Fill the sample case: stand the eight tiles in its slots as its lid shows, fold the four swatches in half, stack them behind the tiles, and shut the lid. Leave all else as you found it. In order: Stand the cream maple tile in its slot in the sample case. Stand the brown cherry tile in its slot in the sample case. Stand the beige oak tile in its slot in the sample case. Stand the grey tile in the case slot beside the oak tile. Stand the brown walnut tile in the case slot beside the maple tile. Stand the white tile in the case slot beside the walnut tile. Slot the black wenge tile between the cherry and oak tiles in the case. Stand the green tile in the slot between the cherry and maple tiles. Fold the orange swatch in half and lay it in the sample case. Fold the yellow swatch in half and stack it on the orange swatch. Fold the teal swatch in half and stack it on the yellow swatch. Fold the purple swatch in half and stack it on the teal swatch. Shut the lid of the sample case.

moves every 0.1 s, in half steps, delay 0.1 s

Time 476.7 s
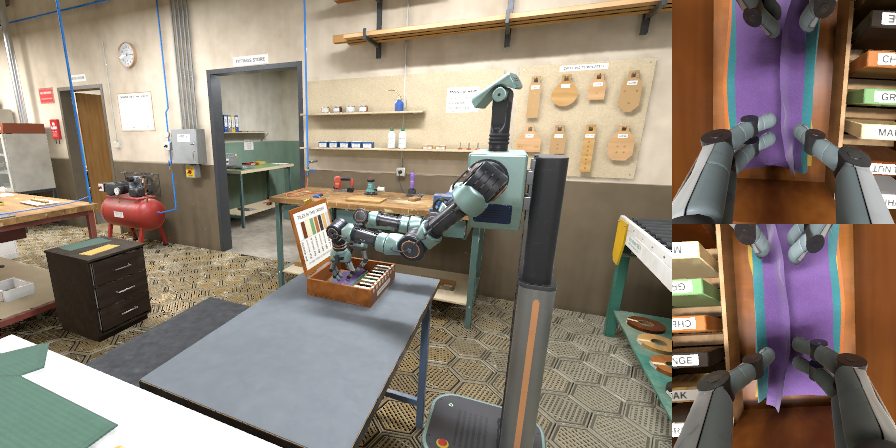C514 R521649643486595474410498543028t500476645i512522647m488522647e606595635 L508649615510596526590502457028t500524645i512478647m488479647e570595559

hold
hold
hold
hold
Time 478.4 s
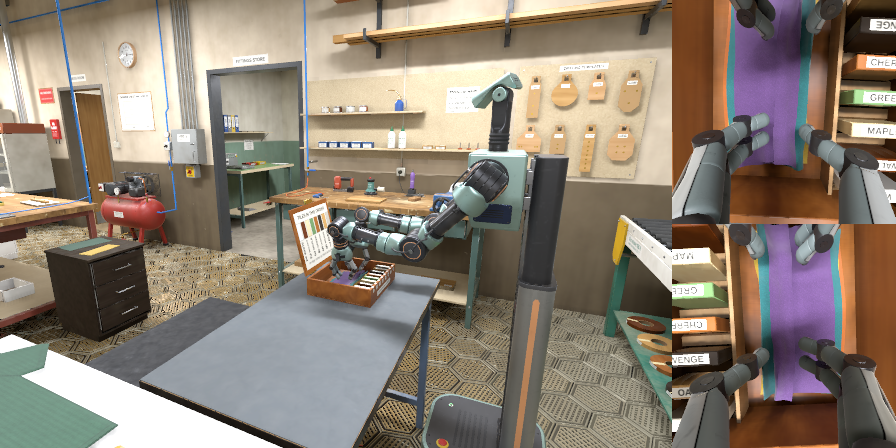C514 R522647642486596475410498543032t500475645i512524647m488524647e607596633 L509647615510596526590502457032t500525645i512476647m488476647e572596559

R514504521510500495500
R514506521510500495500
R514504521510500495500
R514506521510500495500
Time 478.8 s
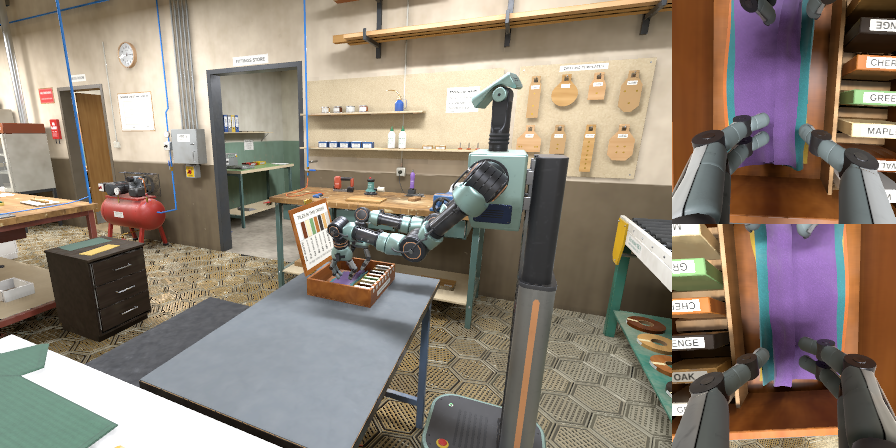C514 R525649647490598481409499542032t500475645i512524647m488524647e607596634 L509647615510596526590502457032t500525645i512476647m488476647e572596559

R514504521510500495500
R514504521510500495500
R514504521512500495500
R513506519509500497500
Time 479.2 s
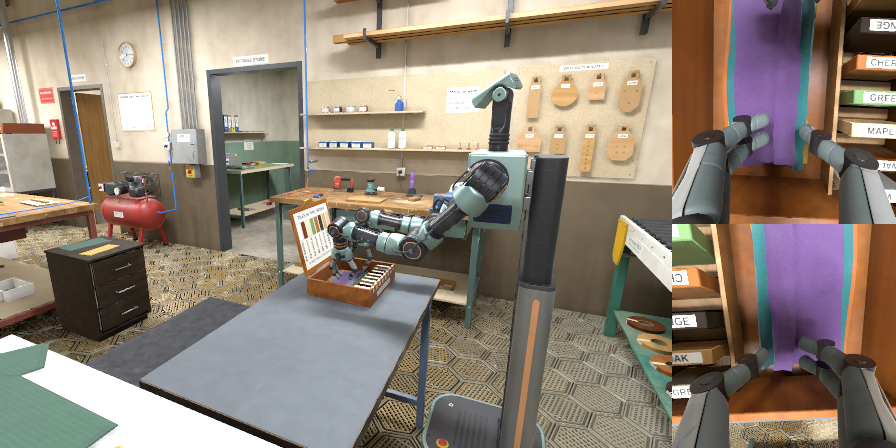C514 R527650652493599488409499542032t500475645i512524647m488524647e607596634 L509647615510596526590502457032t500525645i512476647m488476647e572596559

R509502511507500498500
hold
hold
hold
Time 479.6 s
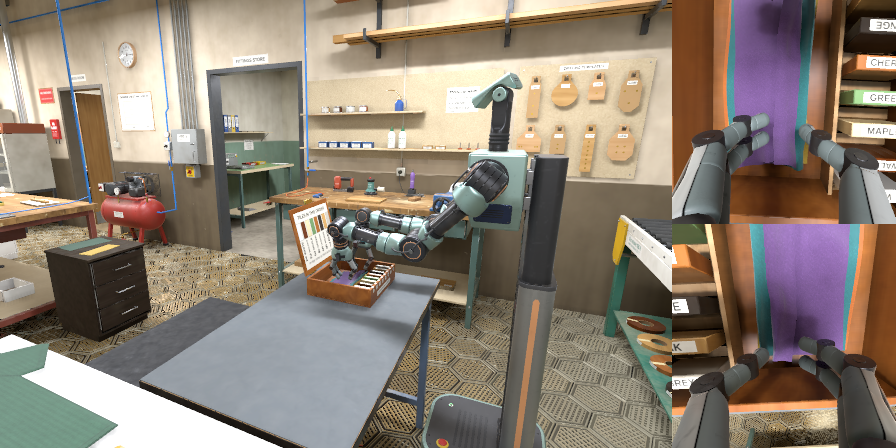C514 R528651654494599491409498542032t500475645i512524647m488524647e608597634 L509647615510596526590502457032t500525645i512476647m488476647e572596559

hold
hold
R501500498
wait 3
R500504500499500491500
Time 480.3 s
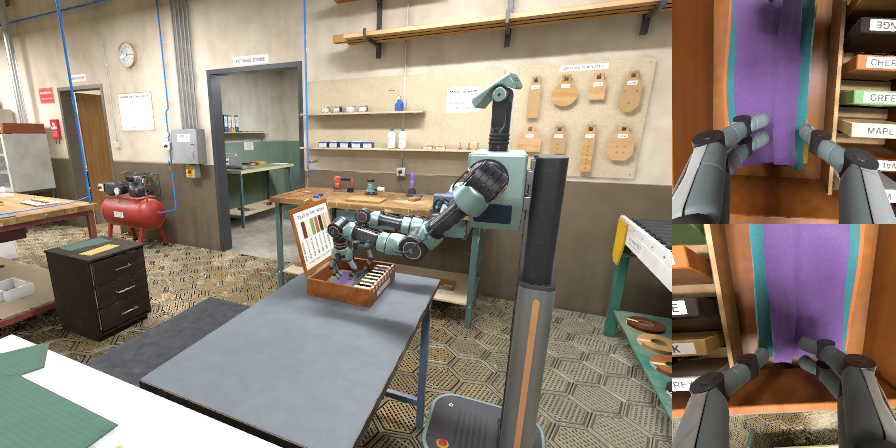C514 R528651654494599491409498542032t500475645i512524647m488524647e608597634 L509647615510596526590502457032t500525645i512476647m488476647e572596558

R500512500497500482500
R497514501498500480500
R499514502497500484500
R502510501499500489500
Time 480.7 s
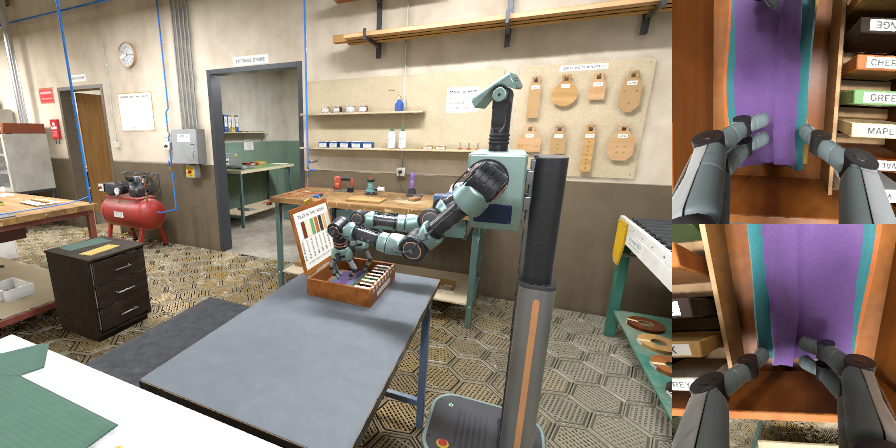C514 R528654654506599489410510542032t500475645i512524647m488524647e601589638 L509647615510596526590502457032t500525645i512476647m488476647e572596559

R504508499
R505508497500500500500
R504508499
R504510499
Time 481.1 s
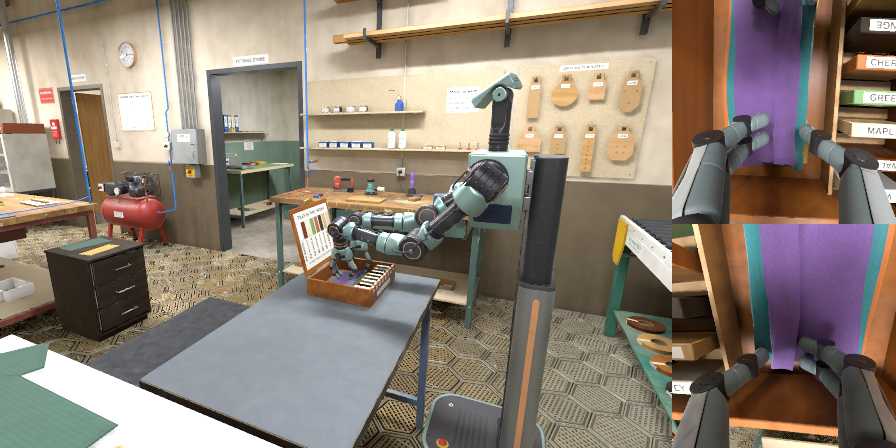C514 R528656654508599489410512542032t500475645i512524647m488524647e600588639 L509647615510596526590502457032t500525645i512476647m488476647e572596558

R503508499m500499500
R504504499t500504499i500497499m500497499
R507500498t500503500i500497500m500496500
R509500497t500502500i500498500m500498500
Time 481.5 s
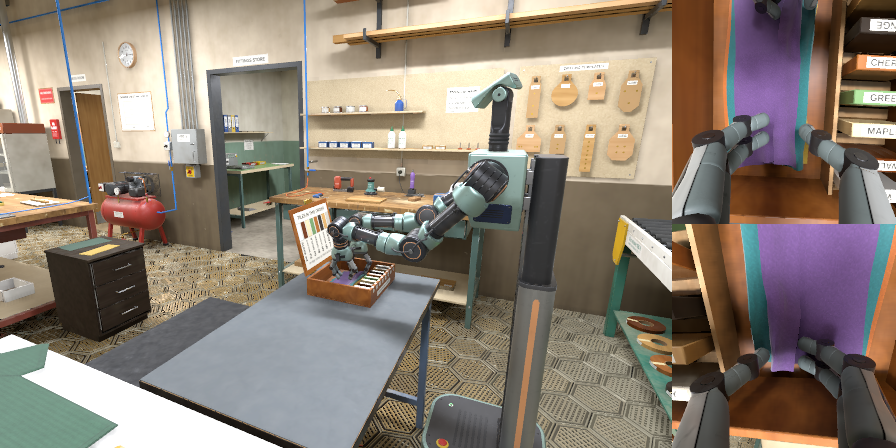C514 R528658654508599489410512542028t500477645i512522646m488522646e600588639 L509647615510596526590502457032t500525645i512476647m488476647e572596558

R508498496t500505499i500496499m500496499
Rt500501500i500499500m500499500
Rt500505499i500497499m500496499 L503498499
R503498499t500508498i500494499m500494499
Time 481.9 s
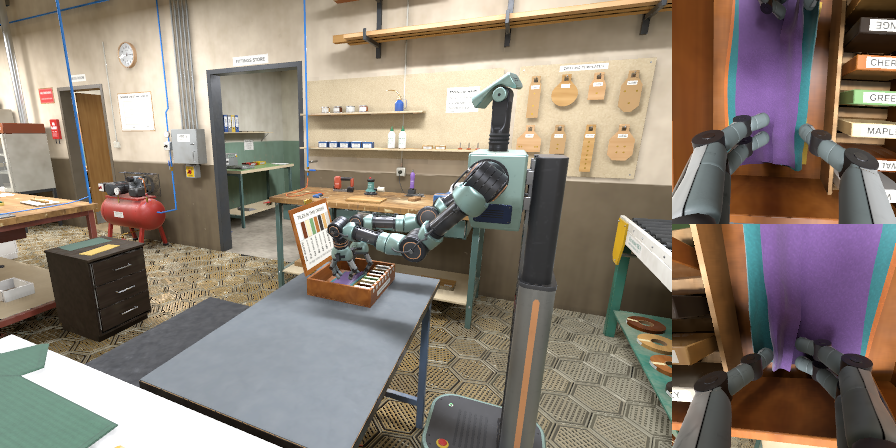C514 R529658653508599489410512542023t500480645i512520646m488519646e601589639 L509647615510596526590502457032t500525645i512476647m488476647e572596558

Rt500509497i500493498m500493498
Rt500506498
Rt500501500i500498500m500498500
Rt500498501i500500501m500500501
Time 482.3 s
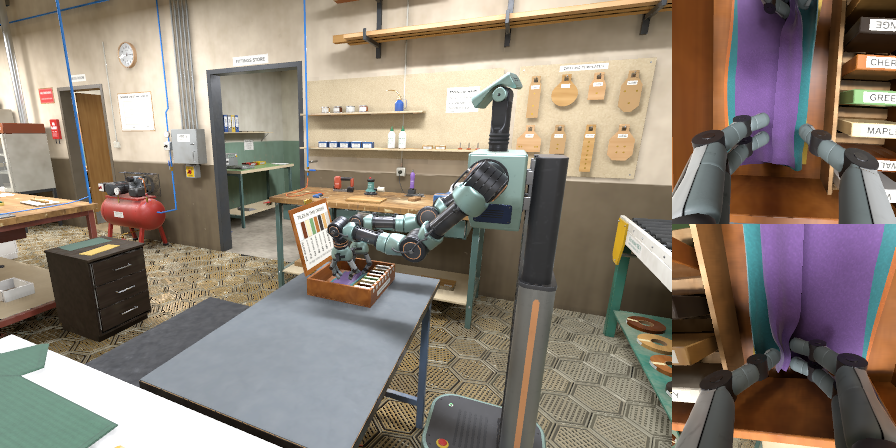C514 R529658653508599489410512542009t500488643i512514644m488513644e601589639 L509647615510596526590502457032t500525645i512476647m488476647e572596558

Rt500497502i500501502m500501502
Ri500501501m500501501
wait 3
R505496497t500499501
R505494497i500501501
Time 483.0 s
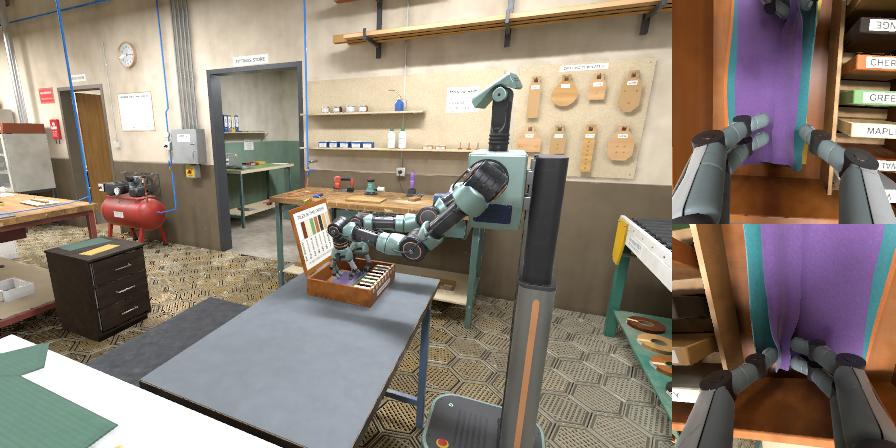C514 R529658653508599489410512542013t500485644i512515646m488514646e601589638 L509647615510596526590502457032t500525645i512476647m488476647e572596558

R505492497
R505492497
R505492497
R505492497i500499500
